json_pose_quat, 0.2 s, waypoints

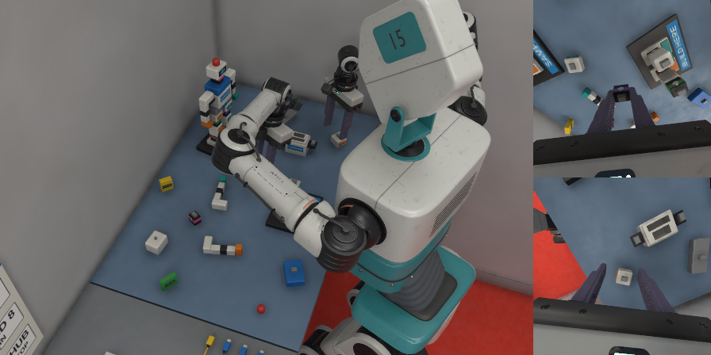R 435 -303 89, 1 8 -100, 98 -22 0, 63. L 473 3 128, 2 21 -98, -100 5 -1, 30. Base. Camera -293 857 1389, 43 -50 -75, -75 -66 1
{"right": {"position": [0.435, -0.303, 0.089], "rotation": [0.027, -0.780, -0.624, -0.030], "gripper": 0.063}, "left": {"position": [0.473, 0.003, 0.128], "rotation": [0.079, -0.686, 0.720, 0.070], "gripper": 0.030}, "base": [0.000, 0.000, 0.000]}

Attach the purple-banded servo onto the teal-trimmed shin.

{"right": {"position": [0.439, -0.331, 0.073], "rotation": [0.005, -0.802, -0.598, -0.006]}, "left": {"position": [0.439, -0.012, 0.135], "rotation": [0.069, -0.739, 0.666, 0.078], "gripper": 0.000}}
